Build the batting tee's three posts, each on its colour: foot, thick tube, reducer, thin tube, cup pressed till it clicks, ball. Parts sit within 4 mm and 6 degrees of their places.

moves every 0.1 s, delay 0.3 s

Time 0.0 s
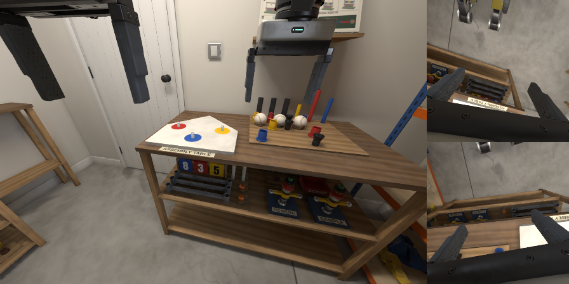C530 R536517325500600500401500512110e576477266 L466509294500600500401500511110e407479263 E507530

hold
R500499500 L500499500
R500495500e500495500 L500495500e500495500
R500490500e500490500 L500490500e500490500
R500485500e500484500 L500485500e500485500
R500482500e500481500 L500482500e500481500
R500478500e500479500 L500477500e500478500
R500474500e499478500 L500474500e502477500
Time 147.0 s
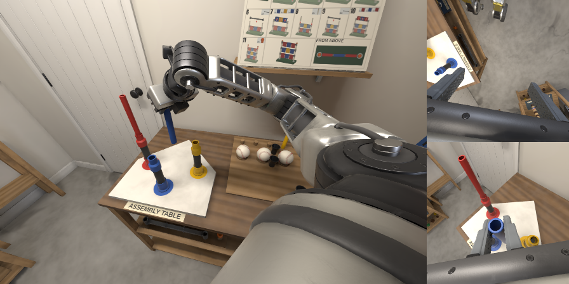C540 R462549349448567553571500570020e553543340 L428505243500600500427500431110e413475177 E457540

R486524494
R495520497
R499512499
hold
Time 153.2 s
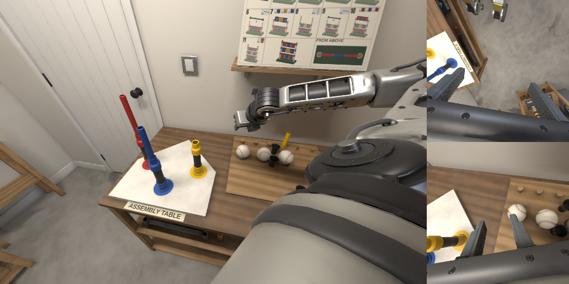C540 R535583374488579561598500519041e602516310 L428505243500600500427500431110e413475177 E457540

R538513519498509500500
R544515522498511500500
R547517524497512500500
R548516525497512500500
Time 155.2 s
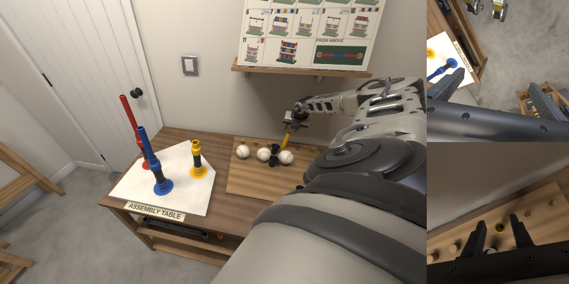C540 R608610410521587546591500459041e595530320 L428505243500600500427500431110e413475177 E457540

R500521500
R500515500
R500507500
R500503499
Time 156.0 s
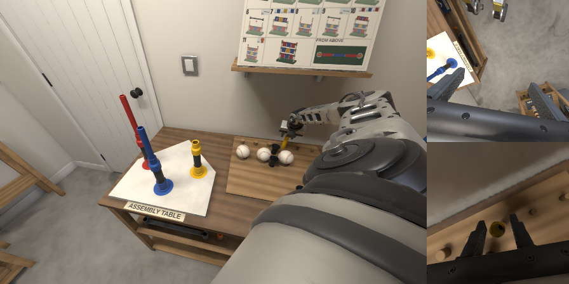C540 R608623410521587545591500458041e591538323 L428505243500600500427500431110e413475177 E457540

hold
R500493500
R500482500
R500475500
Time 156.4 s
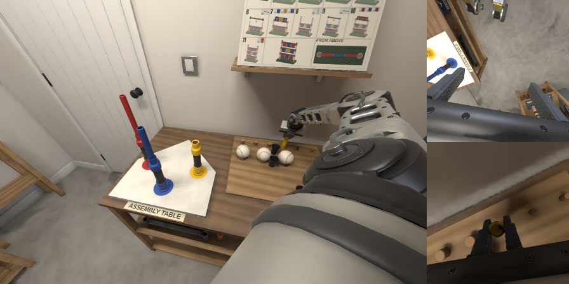C540 R608623410521587545591500458020e591538323 L428505243500600500427500431110e413475177 E457540

R500474500
R500480500
R500490500
hold
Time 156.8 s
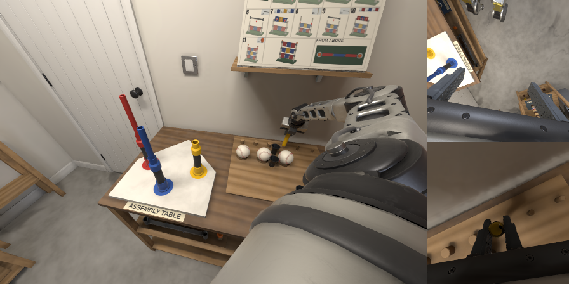C540 R608617410522586545591500457020e593534322 L428505243500600500427500431110e413475177 E457540

hold
hold
R498488498
R495477496500499500500
R488476490500497500500
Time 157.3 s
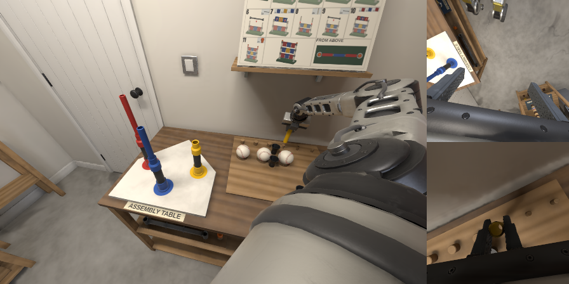C540 R608612410521587545591500458020e594531321 L428505243500600500427500431110e413475177 E457540

R478485483500494500500e512482485
R469490474500492500500e512477482
R462491468500491500500e511476481
R459490465499490500500
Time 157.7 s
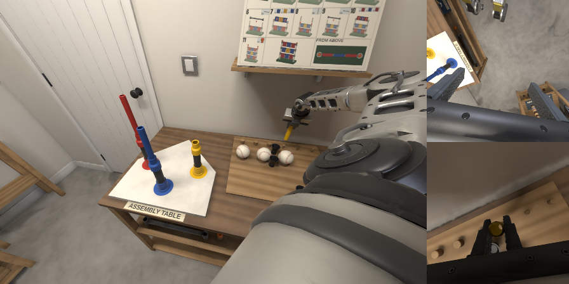C540 R605605408521586546591500459020e597526318 L428505243500600500427500431110e413475177 E457540

R457490465499489501500
R458488466499489501500
R458487466500489500500
R458485466500489500500
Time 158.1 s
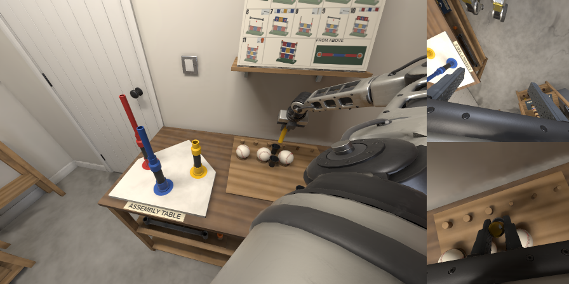C540 R588599393514586548596499473020e603514308 L427505243500600500427500431110e413475178 E457540

R458483467500489501500
R460480468499489500500
R460477470499489500500
R458476474499489500500
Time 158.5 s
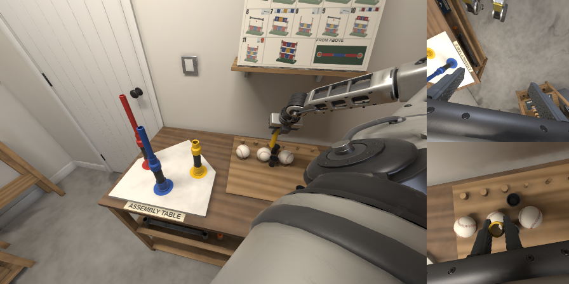C540 R572594380507586550599499487020e604508303 L428505243500600500427500431110e413475177 E457540

R455476480500489501500
R452478486500489501500
R449481491500488500500
R446485495499488500500
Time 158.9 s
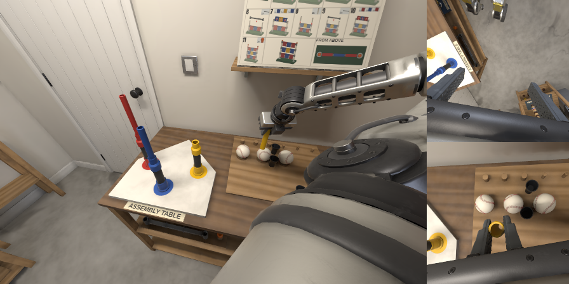C540 R553583367498587550600499505020e605505299 L428505243500600500427500431110e413475178 E457540

R446487497500489500500
R446488499500489500500
R445489500500489500500
R445490501500489501500
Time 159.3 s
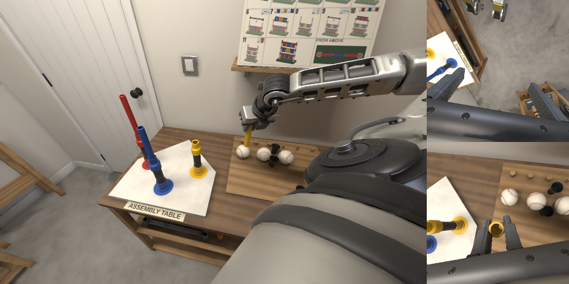C540 R533576363490587549598500520020e602511307 L428505243500600500427500431110e413475178 E457540

R445491502500490501500e454553536
R445491502500490500500
R446491501501490500500
R455494501500491500500
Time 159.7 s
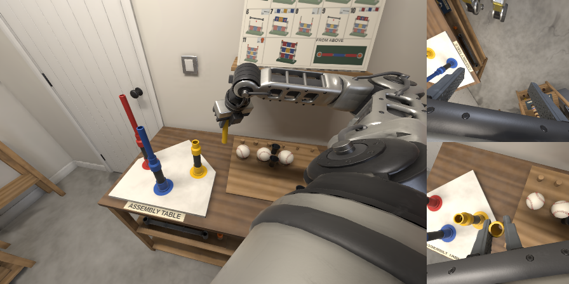C540 R510572363482587546593500536020e590533324 L428505243500600500427500431110e413475177 E457540

R466497501500493500500
R479504501500496500500
R490510501501498501500
R496508500
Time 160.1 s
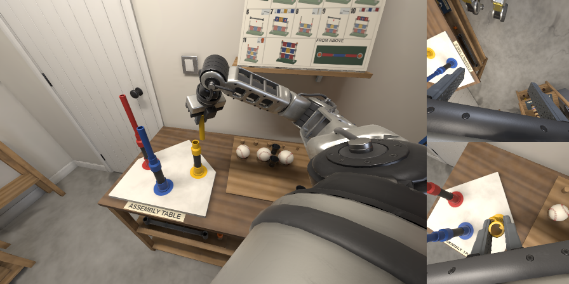C540 R487568363476587543587500550020e566548336 L428505243500600500427500431110e413475177 E457540

hold
R500500500
hold
hold
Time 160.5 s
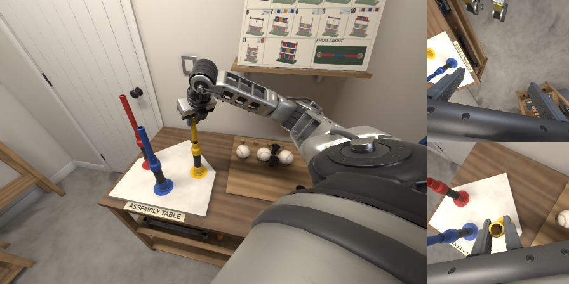C540 R482571364474586543585500552020e564550336 L428505243500600500427500431110e413475177 E457540

R501502498
R502503497499500500500
R502504498
R501505499
R500506499
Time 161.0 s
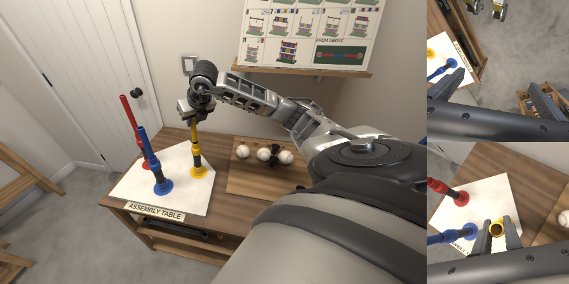C540 R483571363474586543585500552020e564550336 L428505243500600500427500431110e413475177 E457540

R500506500
R500505500
R500505500
R500505500
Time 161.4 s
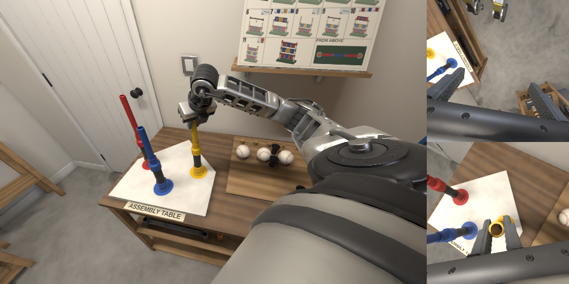C540 R483573363474587542585500552020e565550336 L428505243500600500427500431110e413475177 E457540

R500505500
R500505500
R500505500
R500505500
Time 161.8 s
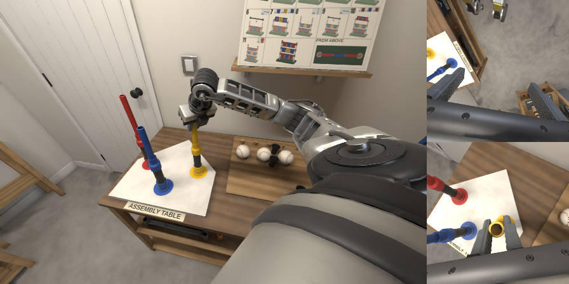C540 R483576363474587542585500552020e566551335 L428505243500600500427500431110e413475177 E457540

R500506500
R500506500
R500505500
R500503500
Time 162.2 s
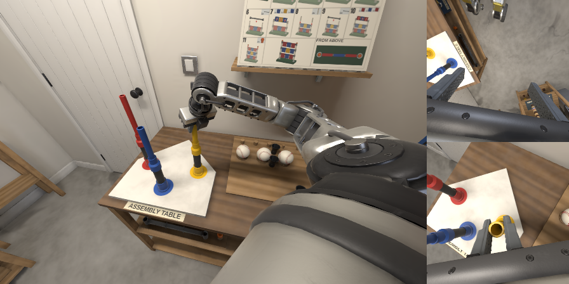C540 R483578363474587542585500552020e566552335 L428505243500600500427500431110e413475177 E457540

hold
hold
R500500501
hold
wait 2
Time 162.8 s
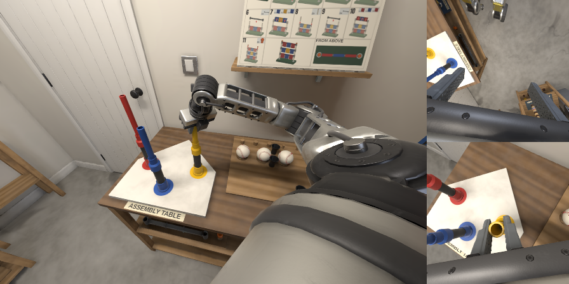C540 R483579363474587543585500552020e567552335 L428505243500600500427500431110e413475178 E457540

R500500499500500500521
hold
hold
hold
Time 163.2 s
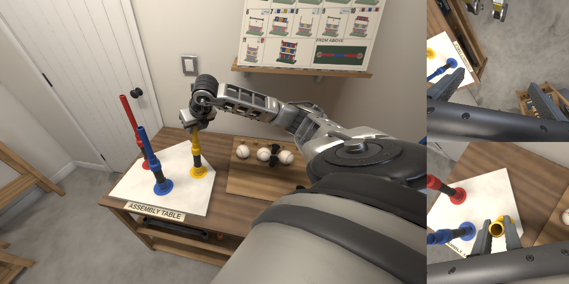C540 R483579363474587542585500552020e567552335 L427505243500600500427500431110e413475177 E457540

hold
R501492498
R503479495
R504470494
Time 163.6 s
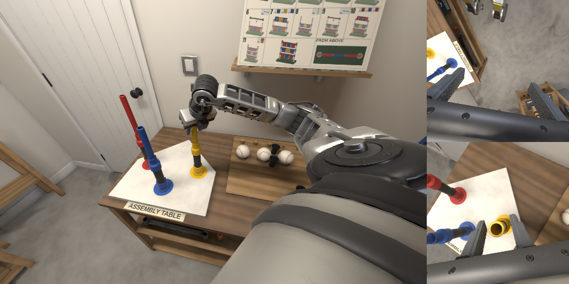C540 R483579363474587542585500552041e567552335 L428505243500600500427500431110e413475177 E457540

R503468495500500500524
R509475498500503500500
R519485501501507500500
R532493503501512500500
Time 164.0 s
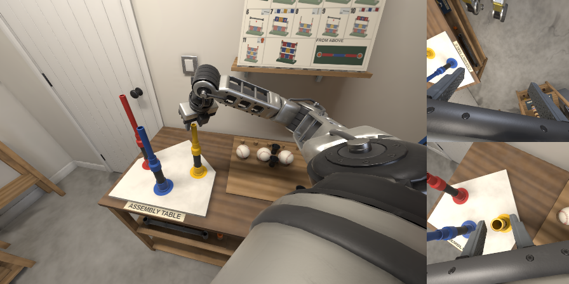C540 R484571361474587542585500552041e566550336 L428505243500600500427500431110e413475177 E457540

R542495504501516500500
R548497505501519500500
R549498504501520500500
R548500503502520500500
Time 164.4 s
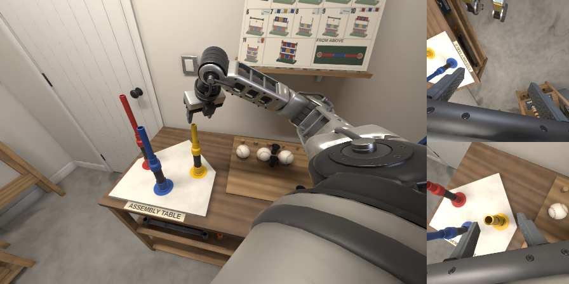C540 R494564361479586546591500541065e574544334 L428505243500600500427500431110e413475177 E457540

R547502502502519500500
R545505501501519500500
R544508500501519500500
R543511499502520499500
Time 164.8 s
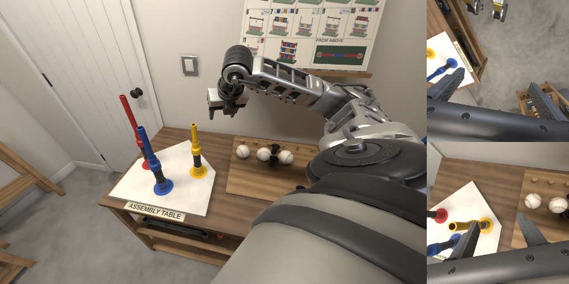C540 R512563363491585552599500517065e586536328 L428505243500600500427500431110e413475177 E457540

R542515498502520499500
R539521496501519500500
R536526494501519500500
R534531491501519499500
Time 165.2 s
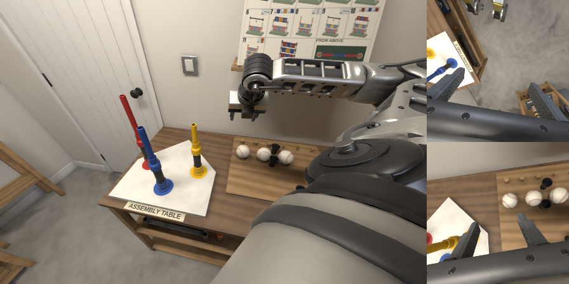C540 R534567363509584554599500484065e599518314 L427505243500600500427500431110e413475177 E457540

R532535488501520499500
R532536485501520499500
R532534483502519499500
R533533481502519499500
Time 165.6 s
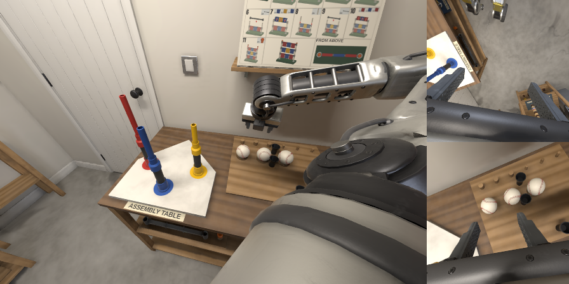C540 R549579360525582551590500457065e601513310 L428505243500600500427500431110e413475177 E457540

R533532480501520499500
R534531479501520499500
R534530478501520498500
R534530476501519498500
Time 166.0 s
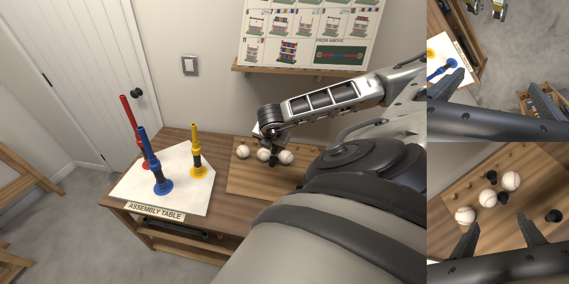C540 R561592354537581545577500436065e601512310 L428505243500600500427500431110e413475177 E457540

R533530475500519499500
R533529475500520499500
R534528475500520498500
R532526476501518498500
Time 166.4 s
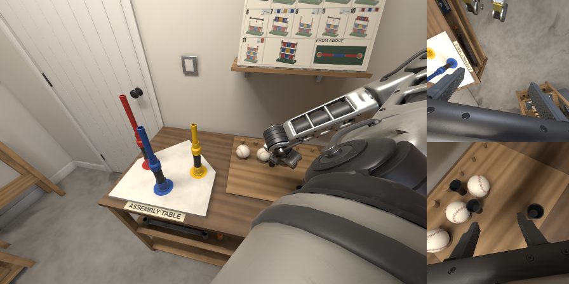C540 R576605344551579533555500417065e600513312 L428505243500600500427500431110e413475177 E457540

R528523478501516499500
R520519484500512499500
R512516490500507500500
R505511495500503500500
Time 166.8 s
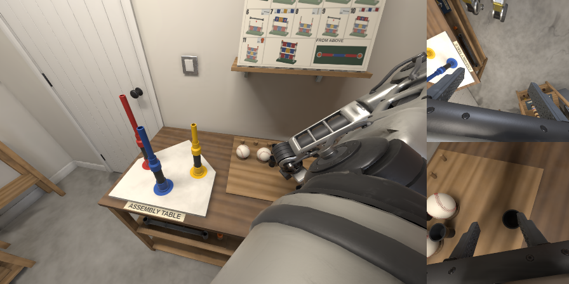C540 R590617334560578518530500404065e599516314 L428505243500600500427500431110e413475177 E457540

hold
hold
hold
hold
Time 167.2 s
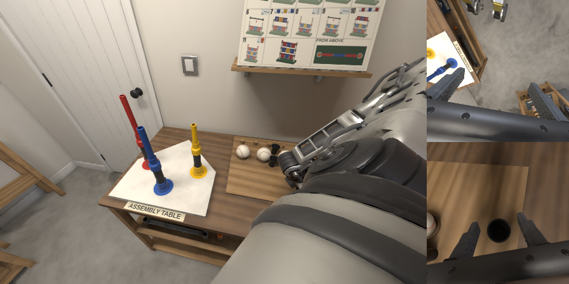C540 R596624329562578511518500402065e598520315 L428505243500600500427500431110e413475177 E457540

R500511502
R500522504
R500524503
R500518501
R500510499
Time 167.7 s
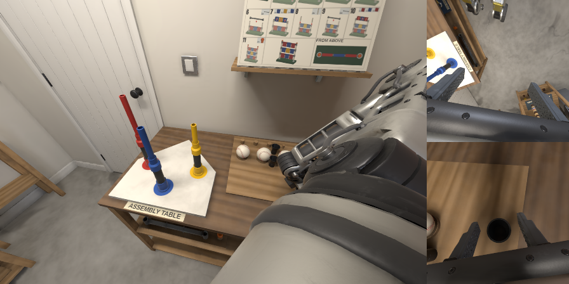C540 R596626329562577511518500402065e598521316 L428505243500600500427500431110e413475178 E457540

hold
hold
R500500501500500501460
R500500501500500501460
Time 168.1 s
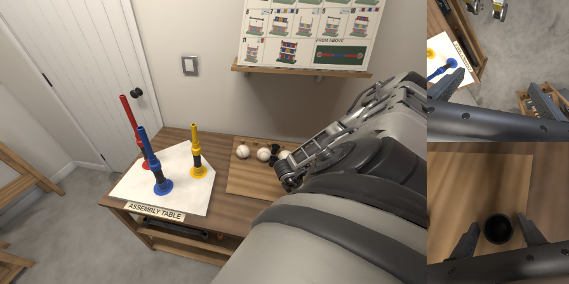C540 R596634330562577511518500402065e597528318 L428505243500600500427500431110e413475177 E457540

R500500500500500500460
hold
hold
hold
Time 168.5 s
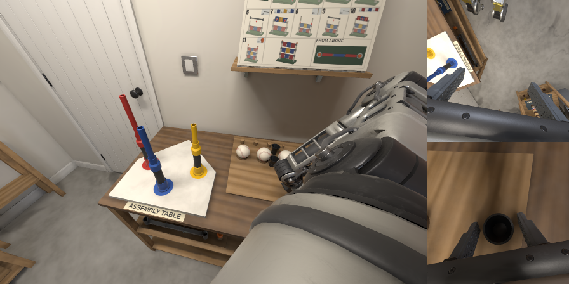C540 R596634330562578511518500402065e597528318 L428505243500600500427500431110e413475177 E457540

R500500500500500500460
R500500500500500500490
R500499500500500500490
R500493500500501500490
R500485500
R500479500500500500500e506485491
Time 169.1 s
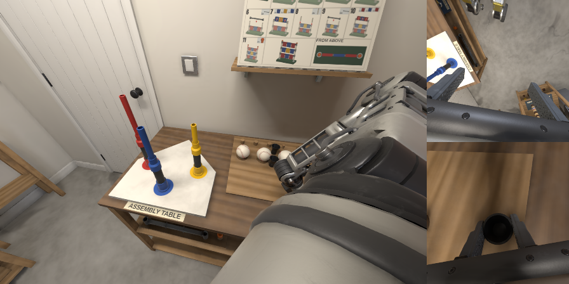C540 R596634330562578511518500402044e597528318 L428505243500600500427500431110e413475177 E457540

R500476500
R500479500
R501484500
R500491500
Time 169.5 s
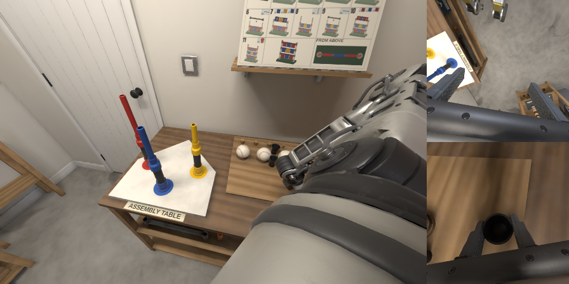C540 R596628330562578511517500401044e598523316 L428505243500600500427500431110e413475177 E457540

hold
hold
hold
R493494505500497500500
